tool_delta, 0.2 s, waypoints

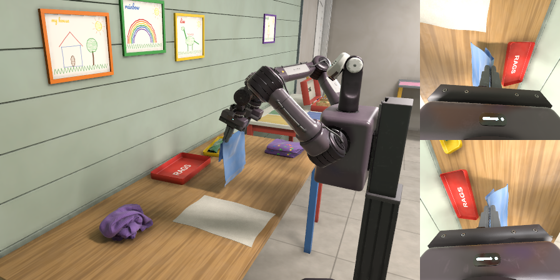R 161 450 1584, -31 94 16, 83 35 -43, 2. L 71 450 1413, -31 94 16, -83 -35 43, 2. Base. Camera 1486, 0 31 95, 100 0 0

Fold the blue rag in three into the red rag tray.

R502470505499501503501 L497526504501499502501 B500500500
